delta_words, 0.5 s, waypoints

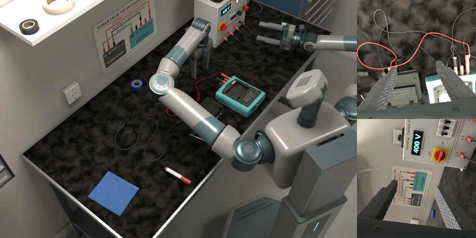R 387 1295 1641, -93 0 37, 0 100 0, 78. L 67 1334 1398, 0 100 0, 67 0 75, 80. Base. Camera 1501, -2 77 63, 100 3 0

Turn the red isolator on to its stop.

R right 22 up 16 near 20 tipaway 0 L right 0 tipaway 0 B500500500
